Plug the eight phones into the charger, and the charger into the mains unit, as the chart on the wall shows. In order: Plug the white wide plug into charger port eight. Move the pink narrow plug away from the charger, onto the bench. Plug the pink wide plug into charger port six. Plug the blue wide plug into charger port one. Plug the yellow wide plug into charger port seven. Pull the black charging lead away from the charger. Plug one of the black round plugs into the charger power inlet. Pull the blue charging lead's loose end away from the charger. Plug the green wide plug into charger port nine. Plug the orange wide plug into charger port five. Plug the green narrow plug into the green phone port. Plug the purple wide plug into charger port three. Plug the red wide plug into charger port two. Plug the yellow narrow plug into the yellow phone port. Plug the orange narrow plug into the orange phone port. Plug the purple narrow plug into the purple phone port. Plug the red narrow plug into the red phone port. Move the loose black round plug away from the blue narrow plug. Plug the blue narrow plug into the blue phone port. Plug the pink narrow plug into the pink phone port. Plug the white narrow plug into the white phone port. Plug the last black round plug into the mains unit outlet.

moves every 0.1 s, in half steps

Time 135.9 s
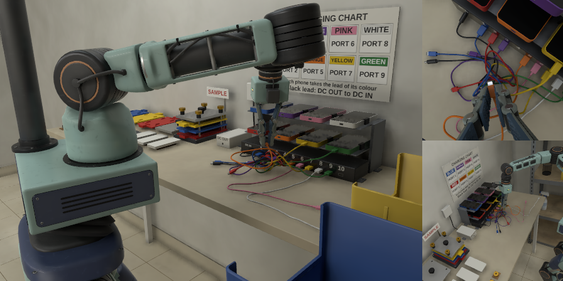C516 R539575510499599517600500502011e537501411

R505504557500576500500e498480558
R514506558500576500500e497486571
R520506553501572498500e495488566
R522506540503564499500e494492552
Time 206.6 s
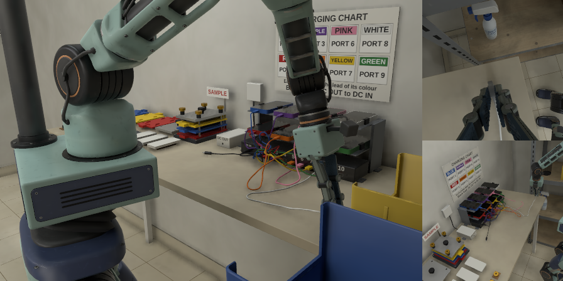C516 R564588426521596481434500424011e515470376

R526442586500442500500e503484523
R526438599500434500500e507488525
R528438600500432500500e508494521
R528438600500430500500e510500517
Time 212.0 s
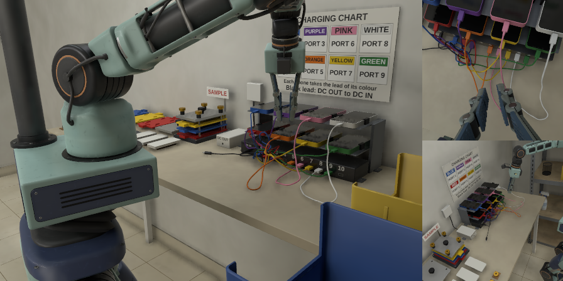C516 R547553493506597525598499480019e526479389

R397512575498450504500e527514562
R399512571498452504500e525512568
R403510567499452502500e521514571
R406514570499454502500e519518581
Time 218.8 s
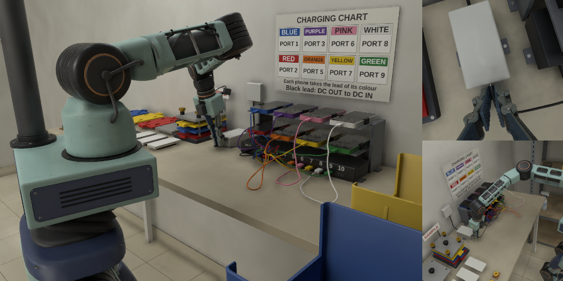C516 R505596574519596519570500429009e513503480

hold
R506500507e503504497
R502500501
R498500499
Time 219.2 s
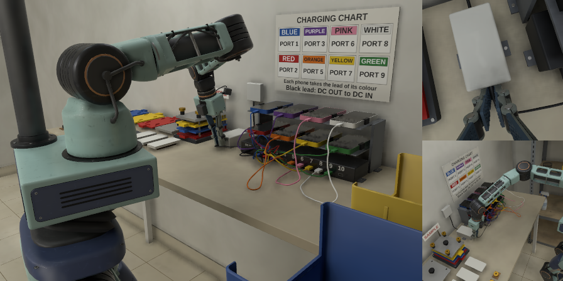C516 R505596575520596520570500429009e514503480

R497500497
hold
hold
R497498497500500500510
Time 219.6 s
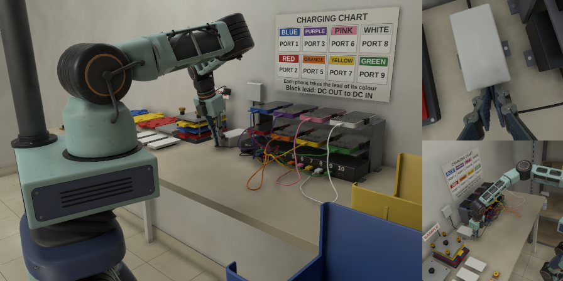C516 R505596575520596520570500429009e514503479

R497498497500500500508
hold
hold
R500498500
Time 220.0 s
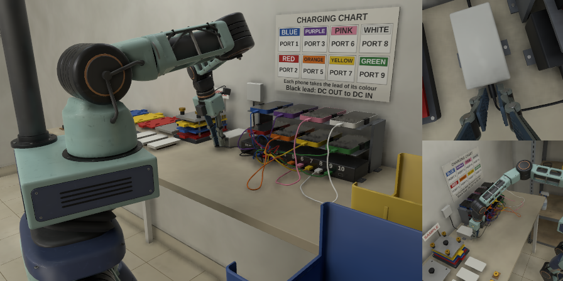C516 R505596574520596521570500429018e514502479

R497486497
R492470492
R496450485
R499436478498500499506e510462476
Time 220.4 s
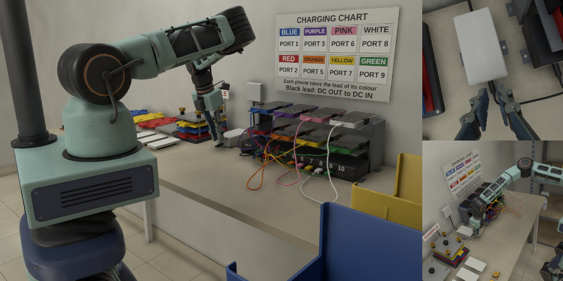C516 R504589572520596521570500429018e515498477

R505420469e515456465
R507410464500500500510e514444458
R508406462e512446457
R507406464497500501504
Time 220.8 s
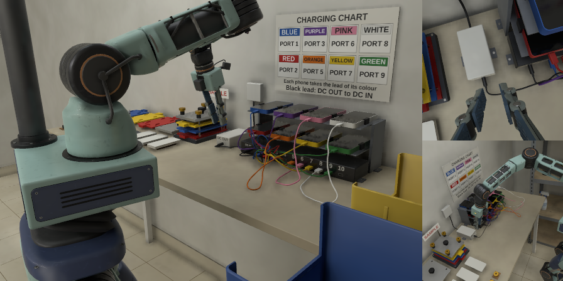C516 R505570565521595521570500429028e518486468

R509406465
R510406463499500502503e501448457
R508406462e501454457
R509404465498500499503e498456460
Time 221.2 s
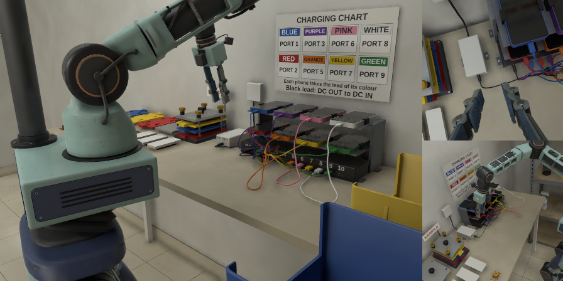C516 R507549557520596521570501429035e519475458

R508410466498500499500e494458464
R506420467e493462466
R505440474e493474475
R504462486
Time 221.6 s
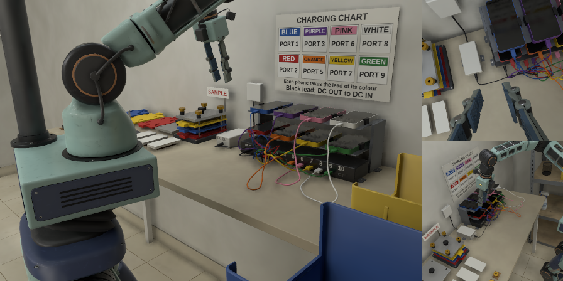C516 R508533550521596521570500429038e518467451

R502482496
R501496498
hold
hold
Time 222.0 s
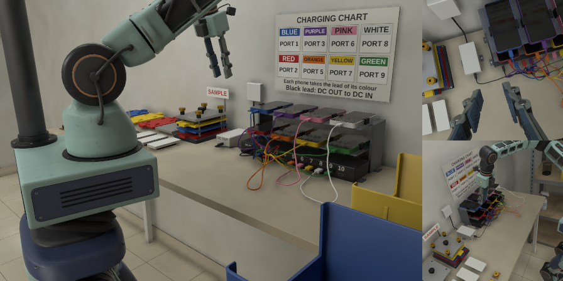C516 R509530549521596520570500429038e517466450

hold
hold
hold
hold
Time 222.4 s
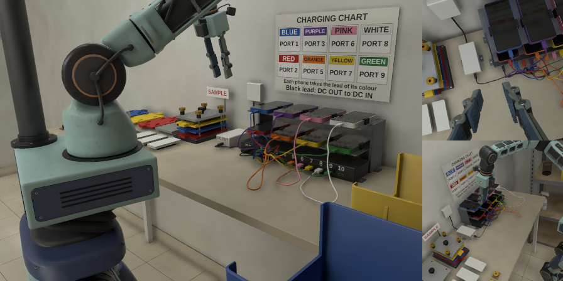C516 R509530549521596520570500429038e517466450

hold
hold
hold
hold
